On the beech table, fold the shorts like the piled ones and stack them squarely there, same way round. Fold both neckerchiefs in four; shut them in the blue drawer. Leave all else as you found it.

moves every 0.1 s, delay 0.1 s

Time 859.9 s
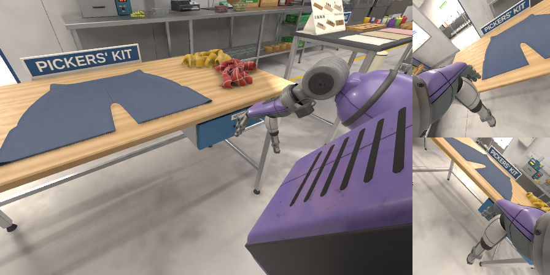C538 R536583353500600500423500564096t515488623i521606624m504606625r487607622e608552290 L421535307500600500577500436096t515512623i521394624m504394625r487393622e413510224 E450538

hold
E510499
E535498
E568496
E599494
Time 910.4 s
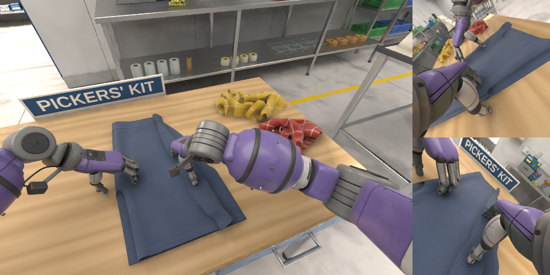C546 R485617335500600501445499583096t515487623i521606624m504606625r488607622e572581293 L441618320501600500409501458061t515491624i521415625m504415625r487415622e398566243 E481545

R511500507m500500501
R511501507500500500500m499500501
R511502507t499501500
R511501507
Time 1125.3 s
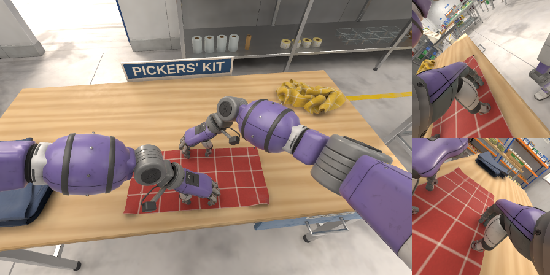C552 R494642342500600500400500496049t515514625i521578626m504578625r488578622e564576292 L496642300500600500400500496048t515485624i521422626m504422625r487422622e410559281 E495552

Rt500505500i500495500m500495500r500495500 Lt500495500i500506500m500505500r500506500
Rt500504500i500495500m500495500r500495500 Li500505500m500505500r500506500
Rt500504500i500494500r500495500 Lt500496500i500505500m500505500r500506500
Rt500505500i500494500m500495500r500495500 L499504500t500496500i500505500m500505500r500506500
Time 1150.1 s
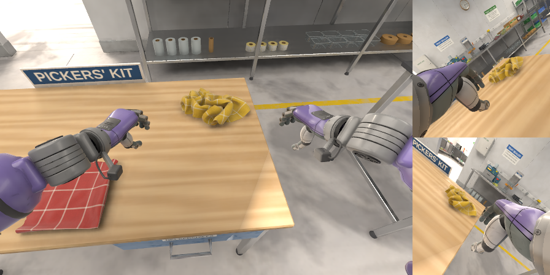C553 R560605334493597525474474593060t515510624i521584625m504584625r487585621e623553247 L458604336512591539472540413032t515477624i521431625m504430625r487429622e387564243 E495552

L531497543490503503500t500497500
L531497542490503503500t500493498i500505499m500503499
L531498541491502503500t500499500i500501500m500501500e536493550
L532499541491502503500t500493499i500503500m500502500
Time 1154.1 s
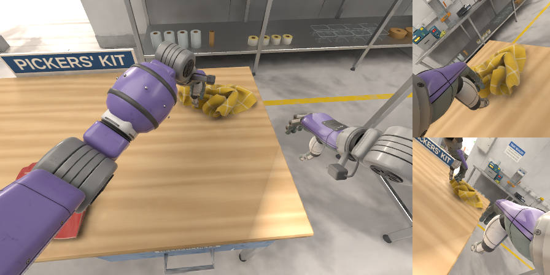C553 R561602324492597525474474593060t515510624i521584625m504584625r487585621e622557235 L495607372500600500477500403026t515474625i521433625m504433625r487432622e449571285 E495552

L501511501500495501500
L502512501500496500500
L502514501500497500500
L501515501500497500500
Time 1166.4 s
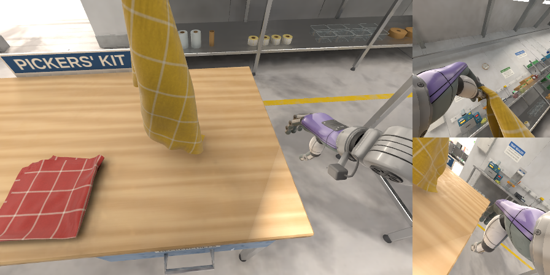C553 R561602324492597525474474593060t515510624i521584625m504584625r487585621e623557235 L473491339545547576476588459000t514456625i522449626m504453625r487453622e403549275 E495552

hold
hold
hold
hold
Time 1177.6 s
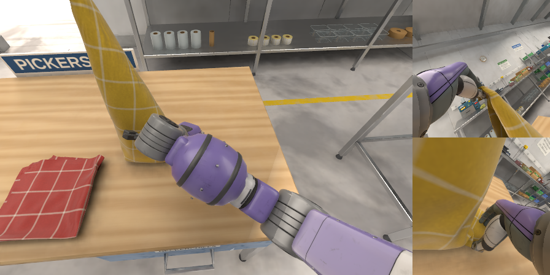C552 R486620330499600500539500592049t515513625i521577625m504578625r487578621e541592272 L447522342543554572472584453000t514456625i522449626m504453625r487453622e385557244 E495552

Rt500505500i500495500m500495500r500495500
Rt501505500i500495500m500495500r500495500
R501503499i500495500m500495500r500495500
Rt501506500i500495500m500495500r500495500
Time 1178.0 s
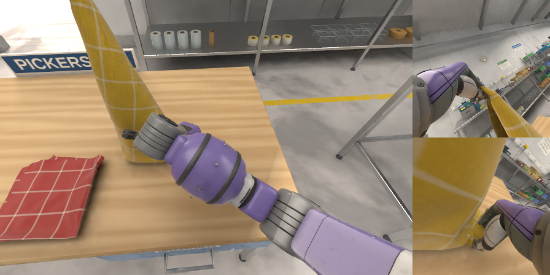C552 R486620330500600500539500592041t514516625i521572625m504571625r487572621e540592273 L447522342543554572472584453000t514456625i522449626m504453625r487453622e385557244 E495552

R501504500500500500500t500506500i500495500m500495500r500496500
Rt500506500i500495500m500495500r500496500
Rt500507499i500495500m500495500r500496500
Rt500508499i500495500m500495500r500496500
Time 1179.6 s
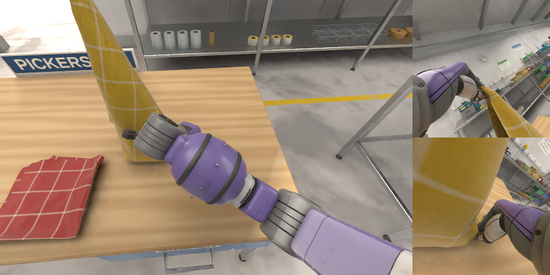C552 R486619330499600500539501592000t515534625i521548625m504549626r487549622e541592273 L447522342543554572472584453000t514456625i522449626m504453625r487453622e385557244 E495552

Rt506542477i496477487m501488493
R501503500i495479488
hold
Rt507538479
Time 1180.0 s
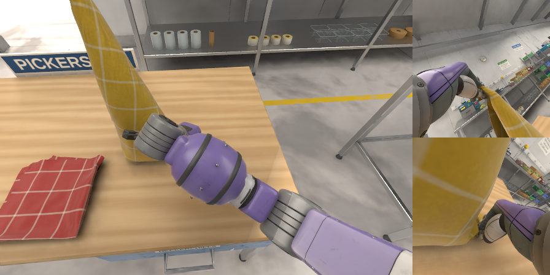C553 R486620330499600500539500592000t514539624i521547624m505548625r487547622e541592272 L447522342543554572472584453000t514456625i522449626m504453625r487453622e385557244 E495552

hold
hold
hold
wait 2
R501498500
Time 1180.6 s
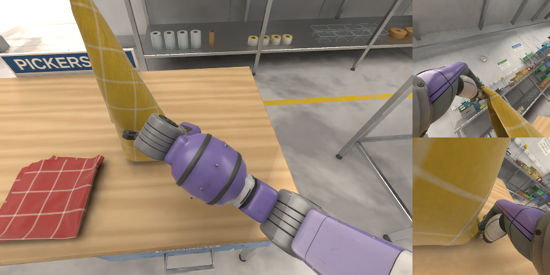C553 R486620330500600500539500592000t514539624i521547625m505548625r487547622e541592272 L447522342543554572472584453000t514456625i522449626m504453625r487453622e385557244 E495552

R502493501500499500500
R504487502500498500500i496477487
R505482501500497499500
R507480501501496499500
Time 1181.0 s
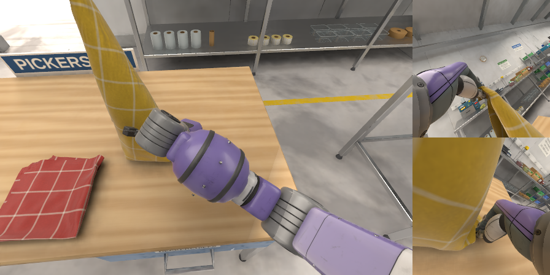C553 R487616330500600500537500593000t514540624i522547625m505549625r487547622e541591273 L447522342543554572472584453000t514456625i522449626m504453625r487453622e385557244 E495552

R509480502503494499500
R512479503504494499500m500486493
R513479503505494499500
R514480503505493499500
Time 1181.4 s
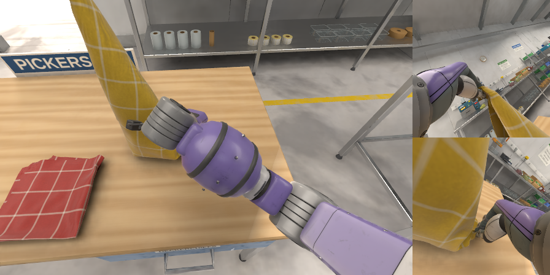C553 R491607332501600504529495595000t514541623i522547625m505549626r487547622e545590275 L447522342543554572472584453000t514456625i522449626m504453625r487453622e385557244 E495552

R515482504504493499500e520495506
R517482505504493499500e522494506
R518483505504494499500e522495504
R521483505505494499500
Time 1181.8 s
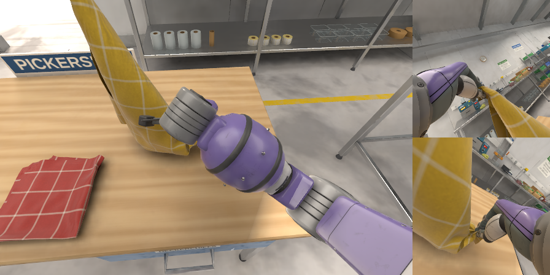C553 R498599334502599511519489597000t514541623i522547625m505549626r487547622e554588278 L447522342543554572472584453000t514456625i522449626m504453625r487453622e385557244 E495552

R521484505505493499500
R522486505504494499500
R520489505503495499500
R516492505503496499500
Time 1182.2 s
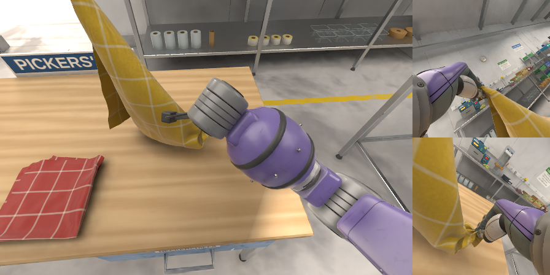C553 R507593336502598518511482598000t513541623i522547625m504550627r487547622e563587278 L447522342543554572472584453000t514456625i522449626m504453625r487453622e385557244 E495552

R512495503502497499500
R507497502
Rm501485491
hold
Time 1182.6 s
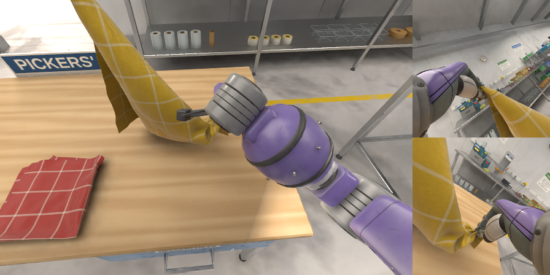C553 R511591337502598520507480598000t513541623i522547625m504550627r487547622e569586277 L447522342543554572472584453000t514456625i522449626m504453625r487453622e385557244 E495552

hold
hold
hold
hold
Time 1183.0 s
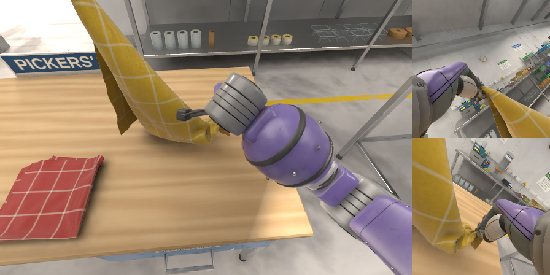C553 R511591337502598520507480598000t513541623i522547625m503549626r487547622e569586277 L447522342543554572472584453000t514456625i522449626m504453625r487453622e385557244 E495552

hold
hold
hold
hold
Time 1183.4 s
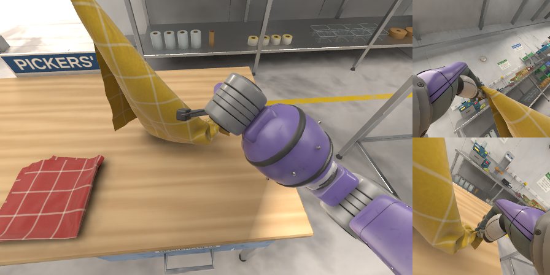C553 R511591337502598520507480598000t513541623i522547625m503549626r487547622e569586277 L447522342543554572472584453000t514456625i522449626m504453625r487453622e385557244 E495552

hold
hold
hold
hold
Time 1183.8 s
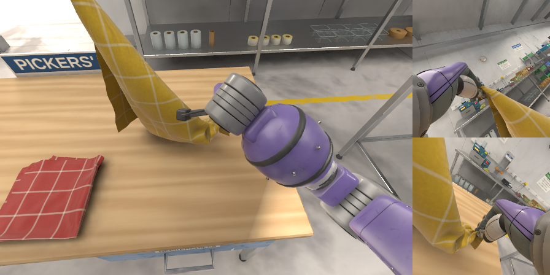C553 R511591337502598520507480598000t513541623i522547625m503549626r487547622e569586277 L447522342543554572472584453000t514456625i522449626m504453625r487453622e385557244 E495552

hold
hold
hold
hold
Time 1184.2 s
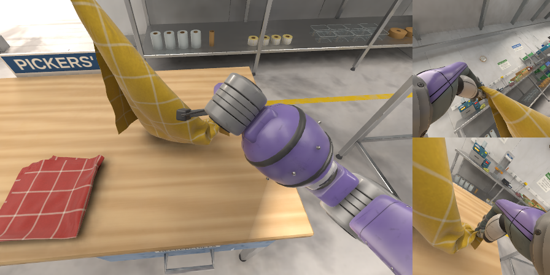C553 R511591337502598520507480598000t513541623i522547625m503549626r487547622e569586277 L447522342543554572472584453000t514456625i522449626m504453625r487453622e385557244 E495552

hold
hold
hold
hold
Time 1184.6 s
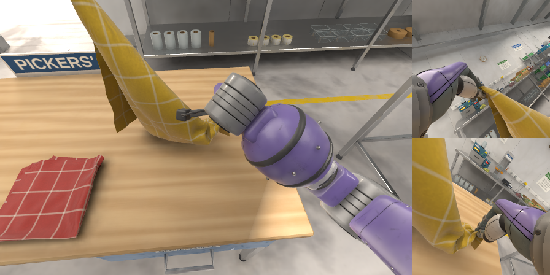C553 R511591337502598520507480598000t513541623i522547625m503549626r487547622e569586277 L447522342543554572472584453000t514456625i522449626m504453625r487453622e385557244 E495552

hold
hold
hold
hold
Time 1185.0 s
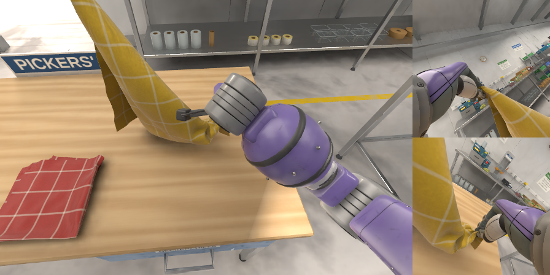C553 R511591337502598520507480598000t513541623i522547625m503549626r487547622e569586277 L447522342543554572472584453000t514456625i522449626m504453625r487453622e385557244 E495552

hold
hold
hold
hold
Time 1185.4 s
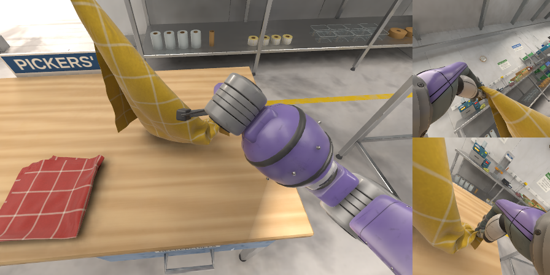C553 R511591337502598520507480598000t513541623i522547625m503549626r487547622e569586277 L447522342543554572472584453000t514456625i522449626m504453625r487453622e385557244 E495552

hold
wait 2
R504497501502499500500 L500500501499499500500
R509494503503498500500
R515490505504498500500 L500499501499498501500
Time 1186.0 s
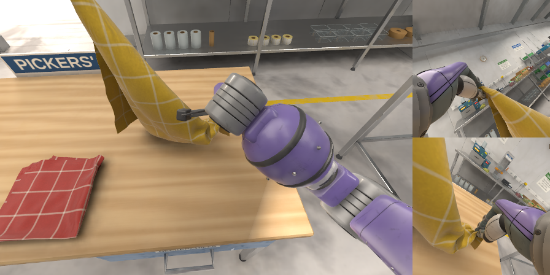C553 R511591337502598520507480598000t513541623i522547625m503549626r487547622e570586277 L447522342543554572472584453000t514456625i522449626m504453625r487453622e386557244 E495552

R519487507504498500500 L499499502499497501500
R522483508506498501500e523491499 L498500503498497501500
R524480509507497500500e527489498 L498500504497497501500
R526477510507497500500 L498500504497496502500
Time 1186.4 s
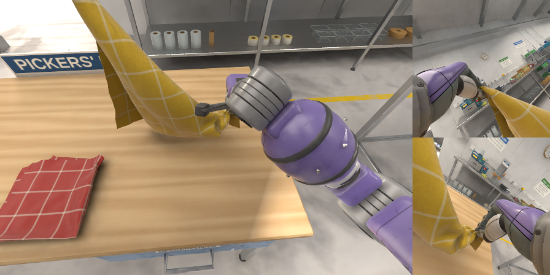C553 R519585340501596527504473596000t513541623i522547624m503549626r487547622e578583276 L446522343540557572473582450000t514456625i522449626m504453625r487453622e386557245 E495552

R527474510508497500500 L497499504498495502500
R526474509508497500500 L497500504498495501500
R525474509508496500500 L497499504497495501500
R523473509508496500500 L496499504497496501500
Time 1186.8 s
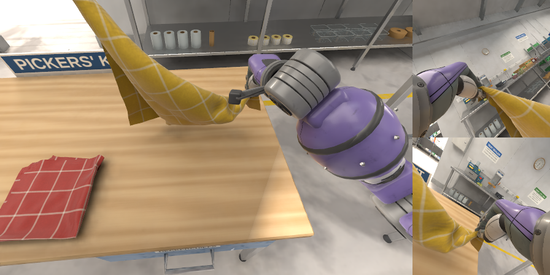C553 R530574345500593538499462593000t513541623i522546624m503549626r487547622e588578274 L445522345534560572475580446000t514456625i522449626m504453625r487453622e387557248 E495552

R522472508508497500500 L496500504497496502500
R520471507508497500500 L496500504498496502500
R519471507508497501500e519485494 L497500504498495501500
R518470508507497501500e517484496 L496499504498495501500
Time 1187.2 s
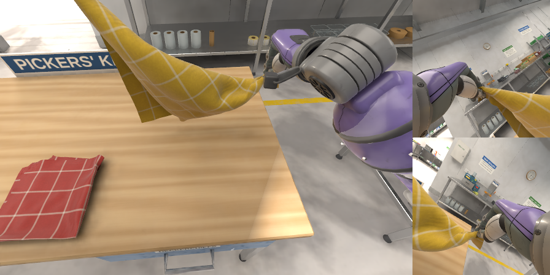C553 R539562349497588548494452588000t513541623i521546624m503549626r487547622e597573272 L443522347528564572476577441000t514456625i522449626m504453625r487453622e388556250 E495552

R517469508507498501500e514485498 L496499504497495501500
R515468509507498501500 L495500504497495501500
R513468509507498501500 L495500504498496501500
R513467509507498501500 L495500504498496500500
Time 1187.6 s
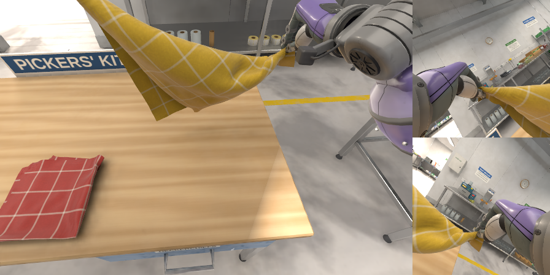C553 R546549352494582556492443582000t513541623i521546624m503549626r487547622e603566271 L441522348522567571480575437000t514455625i522449626m504453625r487453622e389555253 E495552

R512466510507498501500 L494499504498495500500
R510467510507498500500 L494499504498495501500
R509467509506498501500 L494500504498496501500
R507470507506498501500 L495501504498496501500
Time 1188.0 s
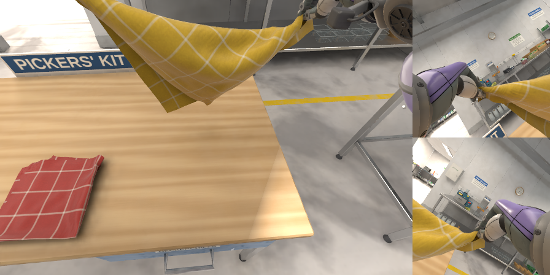C553 R551535357492576564490435576000t513541623i521546624m503549626r487547622e605561273 L438522350517569571484573433000t514455625i522449626m504453625r487453622e390555255 E495552

R505475506505498501500 L496500503498497500500
R503481505504499500500 L497499502499497500500
R502486504503499500500 L498499501
R501492502 L499500501
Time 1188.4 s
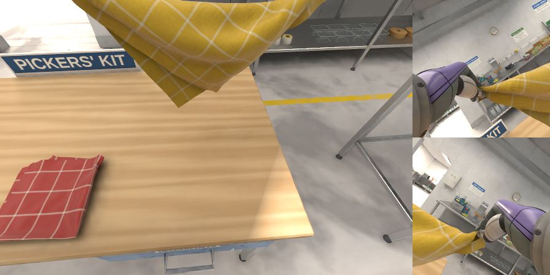C553 R553524360489572569489430571000t513541623i521546624m503549626r487547622e605558275 L436522351514571570486571431000t514455625i522448626m504453625r487453622e390554257 E495552

hold
hold
hold
hold
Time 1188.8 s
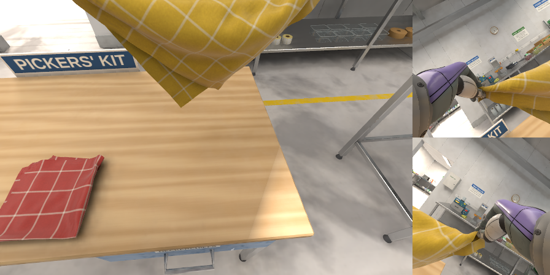C553 R553522360489571570489429570000t513541623i521546624m503549626r487547622e605557276 L436522352513570570487571431000t514455625i522448626m504453625r487453622e390554257 E495552

hold
hold
hold
hold
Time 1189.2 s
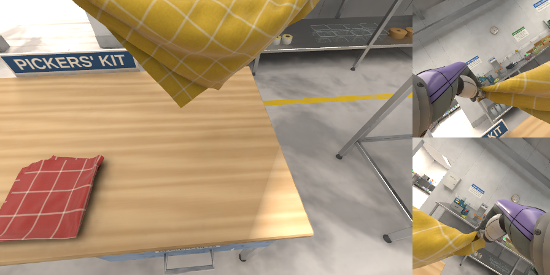C553 R553522360489571570489429570000t513541623i521546624m503549626r487547622e605557276 L436522352513570570487571431000t514455625i522448626m504453625r487453622e390554257 E495552

hold
hold
R500501500 L500501500
R500502500e502497496 L500501500499500500500e499497497
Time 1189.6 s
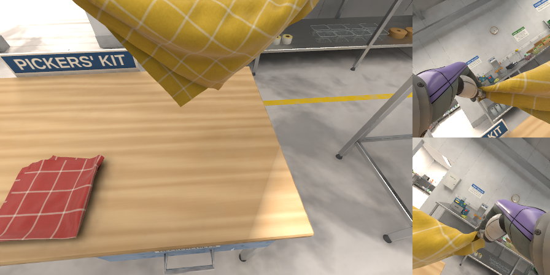C553 R553522360489571570489429570000t513541623i521546624m503549626r487547622e605557276 L436522352514570570487571431000t514455625i522448626m504453625r487453622e390554257 E495552

Re502494493 L500501500e500494494
R500501500e502492491 L499501500e500492491
Re501491489 Le501491489
R500502501499500500500e500490487 Le501490488
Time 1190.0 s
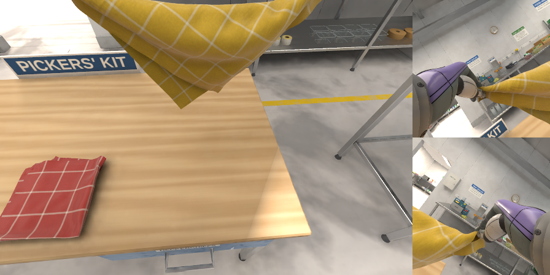C553 R553526361489571570489429570000t513541623i521546624m503549626r487547622e606558275 L436525353514571569487571430000t514455625i522448626m504453625r487453622e390556256 E495552

Re500488486 Le502488487
Re500488485 Le503487487
Re499488485 Le503487488
R500501500e499489487 Le503488489
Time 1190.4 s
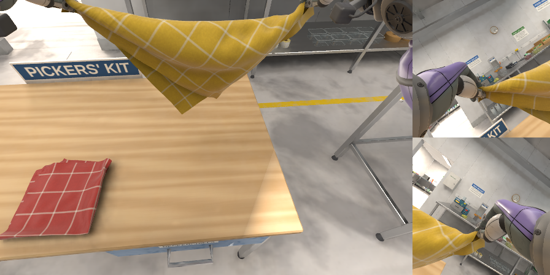C553 R553535365489571569489430570000t513541623i521546624m503549626r487547622e605563273 L435535357514571569487571430000t514455625i522448626m504453625r487453622e391560254 E495552

R500500500e499490488 L500500500e503489490
R500500499500500500500e498492491 L500499500e503491493
R500498499e499494494 Le502493495
Re500497497
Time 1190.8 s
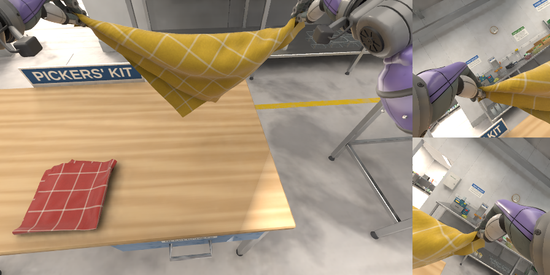C553 R552543370489571570489430570000t513541623i521546624m503549626r487547622e604566272 L435543361514571569487571430000t514455625i522448626m504453625r487453622e392563255 E495552

R500499500
hold
hold
R500498500
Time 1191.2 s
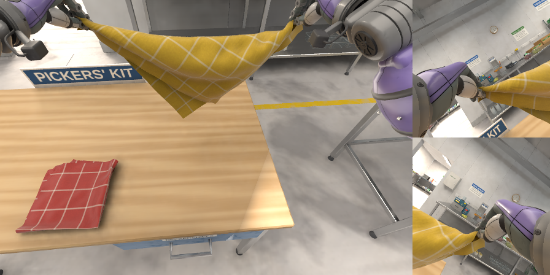C553 R552545370489571569489430570000t513541623i521546624m503549626r487547622e604567273 L435544362514571569487570430000t514455625i522448626m504453625r487453622e392563255 E495552

hold
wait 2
R500503500 L500503499
R500508499 L500508499
R500513499 L500512499
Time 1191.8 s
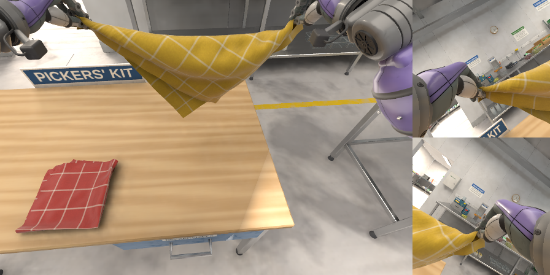C553 R552545370489571569489430570000t513541623i521546624m503549626r487547622e604567272 L435544362514571569487570430000t514455625i522448626m504453625r487453622e392564255 E495552

R499514498501500500500 L500513499501500500500
R499517497 L500516497
R499518495 L501517496
R499518494 L500518495
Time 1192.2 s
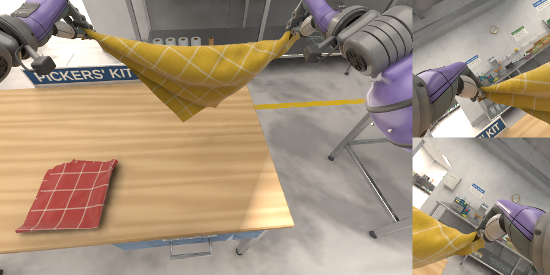C553 R552551370489571570489429570000t513541623i521546624m503549626r487547622e604570269 L435550361514571570487571431000t514455625i522448626m504453625r487453622e392567252 E495552

R500518492 L501518493
R500518487 L500518488500499501500
R501516481 L501516483
R502514474 L502514477
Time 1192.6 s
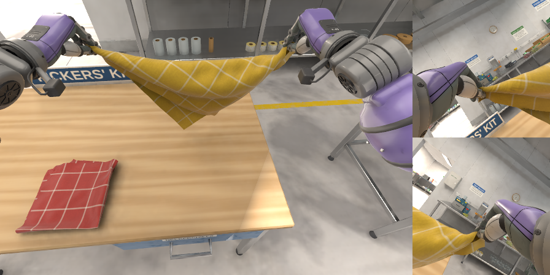C553 R552559366489571570489429570000t513541623i521546624m503549626r487547622e604574263 L435558358513571570487571431000t514455625i522448626m504453625r487453622e392570247 E495552

R502514470 L502513473
R502515470 L502514471
R502515472 L502514472
R502517475e506503470 L502515474
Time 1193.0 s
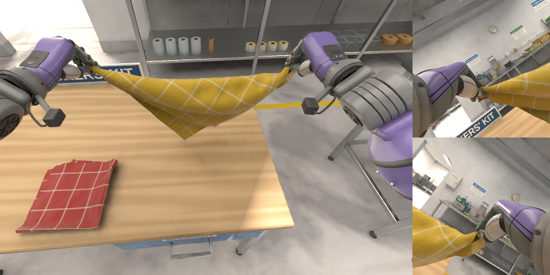C553 R553565354489570570489429570000t513541623i521546624m503549626r487547622e608577251 L436564347512570570487571431000t514455625i522448626m504453625r487453622e391573236 E495552

R502519477 L502517477
R502521479 L502519479
R502523479 L501521480
R501523480 L501522481
